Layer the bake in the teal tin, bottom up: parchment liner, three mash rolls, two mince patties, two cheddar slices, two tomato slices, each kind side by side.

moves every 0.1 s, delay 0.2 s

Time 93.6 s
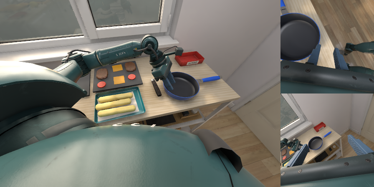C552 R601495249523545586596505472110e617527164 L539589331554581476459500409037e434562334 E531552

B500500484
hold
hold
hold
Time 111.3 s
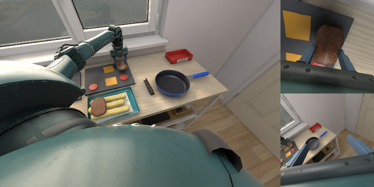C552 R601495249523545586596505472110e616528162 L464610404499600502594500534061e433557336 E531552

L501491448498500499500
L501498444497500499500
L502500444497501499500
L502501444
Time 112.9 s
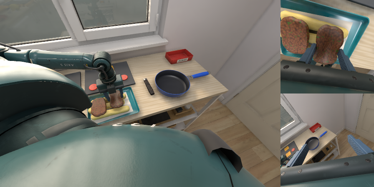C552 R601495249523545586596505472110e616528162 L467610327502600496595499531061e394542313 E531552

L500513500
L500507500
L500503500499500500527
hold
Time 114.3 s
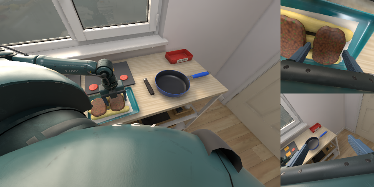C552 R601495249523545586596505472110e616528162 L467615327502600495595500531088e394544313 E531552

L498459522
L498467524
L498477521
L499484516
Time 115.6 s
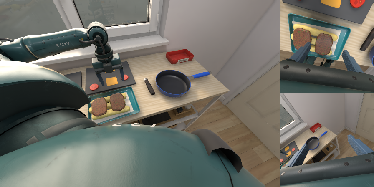C552 R601495249522546586596505472110e616528161 L465590339502600495595500531088e395541315 E531552

B477529549
B475532553
B475532554
B476531551
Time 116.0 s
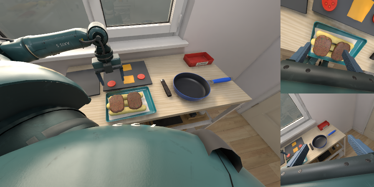C552 R601495249522545586596505472110e617528160 L466590339502600495595499531088e399541316 E531552

B478527546
B482522538
B488515526
B495508513
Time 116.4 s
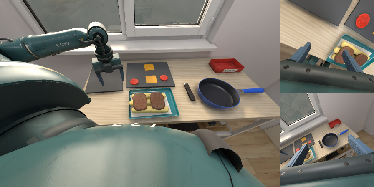C552 R601495249523546586596505472110e617528160 L466590339503600495595499531088e398541316 E531552

hold
hold
hold
hold
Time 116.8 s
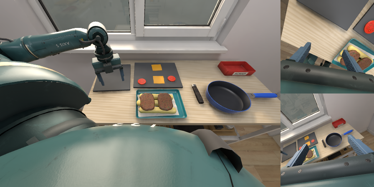C552 R601495249523546586596505472110e616528162 L466590339503600495595499531088e395541314 E531552

hold
hold
hold
L510503511503501501500
L521507523506502501500
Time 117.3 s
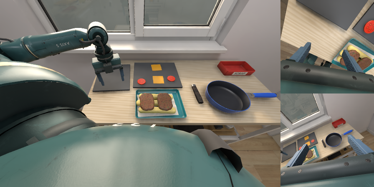C552 R601495249523545586596505472110e616528162 L466590339502600495595499531088e395541314 E531552

L531510533509503501500
L534511539511504502500
L536512541512504502500
L538512542512504502500
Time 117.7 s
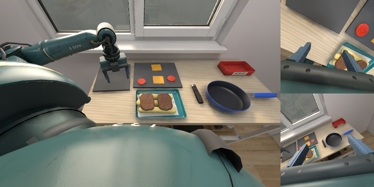C552 R601495249523545586596505472110e616528162 L473592347501600502596498529088e403549321 E531552

L538512541512504502500
L538511541513504502500
L538511542513504502500
L538511542512504502500
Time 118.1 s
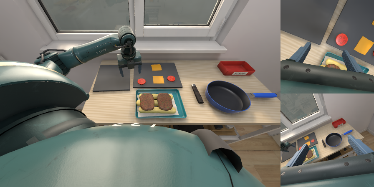C552 R601495249523545586596505472110e616528162 L488597364498598518597498523088e420559330 E531552

L538512542512504502500
L538512542513504502500
L538511542513504502500
L538510542513504502500
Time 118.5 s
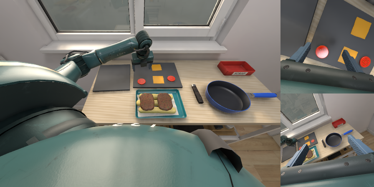C552 R601495249523545586596505472110e616528162 L504602381496594534599498517088e437563335 E531552

L538511541512504502500
L537513540512504501500
L533515535511504501500
L526518528509503501500e536497496
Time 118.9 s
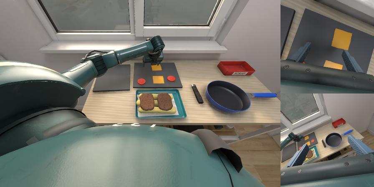C552 R601495249523545586596505472110e616528162 L519607398495587549599499511088e456563336 E531552

L517519518506502501500e525495497
L508516510e514498497
L502510504e504500498
hold
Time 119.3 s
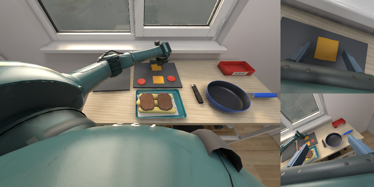C552 R601495249523545586596505472110e616528162 L530614409495580559600501507088e471562335 E531552

hold
hold
hold
L500503501
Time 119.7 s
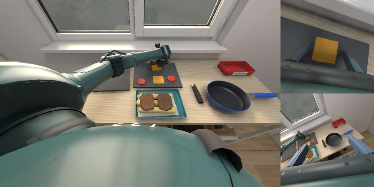C552 R601495249523545586596505472110e616528162 L531616410496580560600500507088e472562335 E531552

L499505501
L499506501
L499505502501500499500
L500505502
L499506501
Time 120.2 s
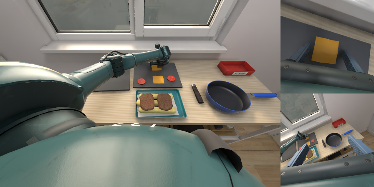C552 R601495249523545586596505472110e616528162 L531618411496580560600500507088e473563334 E531552

L500506501e501497500
L500506500e502496501
L500505500
L500506500
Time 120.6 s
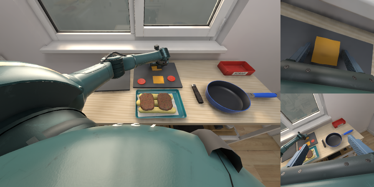C552 R601495249523545586596505472110e616528162 L530620411496579561600500507088e473563334 E531552

L500500500
hold
hold
hold
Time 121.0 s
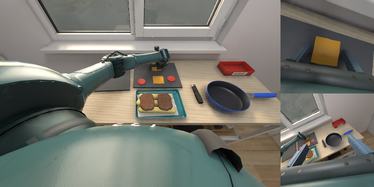C552 R601495249523545586596505472110e617528163 L531621412496579561600500507088e474562334 E531552

hold
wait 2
L500501500500500500460
L500501500500500500460
L500501500500500500460
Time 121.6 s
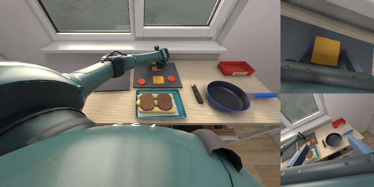C552 R601495249523545586596505472110e616528162 L531621411496579561600499507088e473562334 E531552

L501501500500501500460
L501500500500501500490
L501500500500500500490
L500500500500500500490
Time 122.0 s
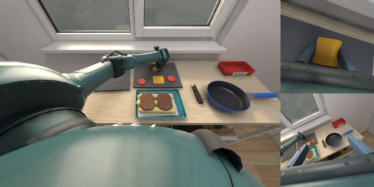C552 R601495249523545586596505472110e617528162 L530621411496579561600500507060e473562334 E531552

L500500500500500500490
L500500500500500500490
L500500500500500500490
L500500500500500500490
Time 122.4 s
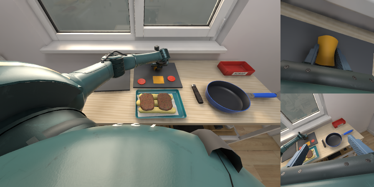C552 R601495249523545586596505472110e616528162 L531621411496579561600500506046e473562334 E531552

L500500500500500500490
L500500500500500500490
L500500500500500500490
L500500500500500500495
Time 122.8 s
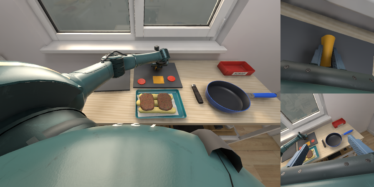C552 R601495249523545586596505472110e616528162 L531621411496579561600500506026e473562334 E531552

hold
hold
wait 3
L499491498
L498480495
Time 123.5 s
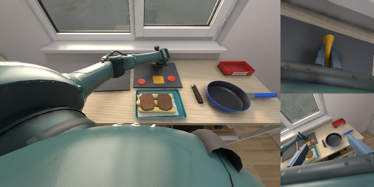C552 R601495249523545586596505472110e616528162 L531621411496579561600500506013e473562334 E531552

L497467490500501500500
L496461484500504500500
L494464477500510500500
L492472470500515500500
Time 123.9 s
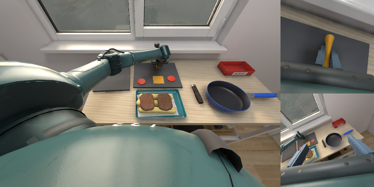C552 R601495249523545586596505472110e616528162 L530613409497579561600500506013e469560336 E531552

L491483466500518500500
L492492467500519500500
L493498468499519500500
L493500468499519500500
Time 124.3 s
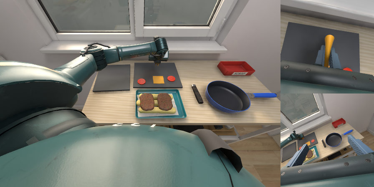C552 R601495249522545586596505472110e617528162 L527601398508579561599500487013e452557339 E531552

L493500468500520500500
L493501467500520500500
L494500468500519500500
L494500468500519500500
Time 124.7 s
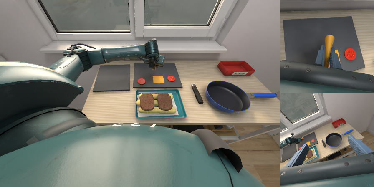C552 R601495249522545586596505472110e616528162 L524601385524579556592500461013e438557337 E531552

L493500468500519500500
L492500467500519500500
L492499467500519500500
L493500468499519500500
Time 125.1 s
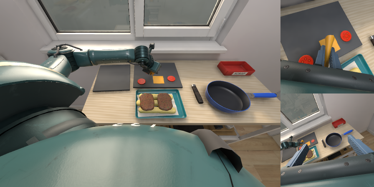C552 R601495249523545586596505472110e616528162 L522601371538579548578500437013e426555334 E531552

L493500468499519500500
L492499468500519500500
L492499467500519500500e483488492
L492500467500519500500
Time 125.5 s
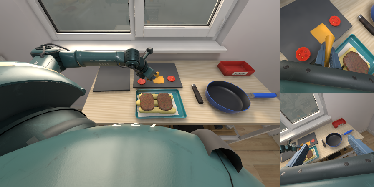C552 R601495249523545586596505472110e616528162 L518601358550579535558500418013e417553330 E531552

L492499467500519500500
L491500467500519500500
L492501468500519500500
L492502470500517500500
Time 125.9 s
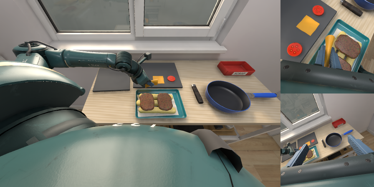C552 R601495249523545586596505472110e616528162 L515600344557580520533500406013e409548327 E531552

L493504474500515500500
L494507478500512500500
L496510485499508500500
L498511491499505500500
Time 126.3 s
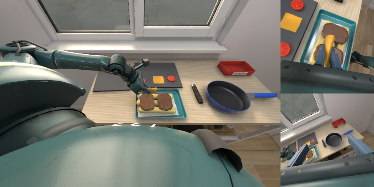C552 R601495249523545586596505472110e616528162 L512601332560579506509500400013e405546323 E531552

L499508497
hold
hold
hold
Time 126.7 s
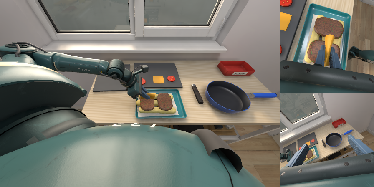C552 R601495249523545586596505472110e616528162 L510605327561580500501500400013e404547322 E531552

L500505500
L500510501
L500513501
L500511501501500500500
L500506501
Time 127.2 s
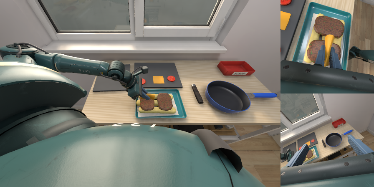C552 R601495249523545586596505472110e616528162 L510607328560580500501500400013e404548322 E531552

L500502500500500500540
L500500500500500500540
L500500500500500500540
L500500500500500500540
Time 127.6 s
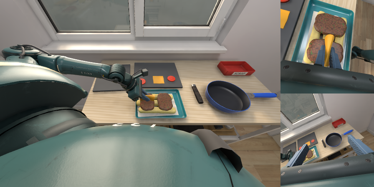C552 R601495249523545586596505472110e616528162 L510610328560580501501500400014e405549323 E531552

L500500500500500500540
L500500500500500500537
hold
hold
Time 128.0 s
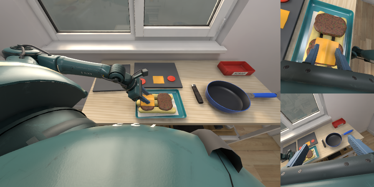C552 R601495249523545586596505472110e616528162 L511610328561580501501500400050e405549323 E531552

hold
hold
hold
hold
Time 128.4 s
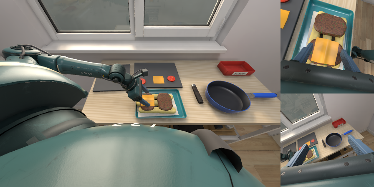C552 R601495249523545586596505472110e616528162 L511610328561580500501500400078e405549323 E531552

L501487504500500500510
L504477510
L512482525
L519495538500501501500
L523503546e528506519
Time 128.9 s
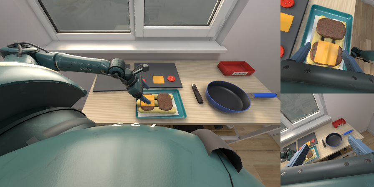C552 R601495249523545586596505472110e616528162 L512604331561580501501500400088e405548323 E531552

L523506547500501501500
L522508548500500501500
L522508547501500501500
L522508547501500501500
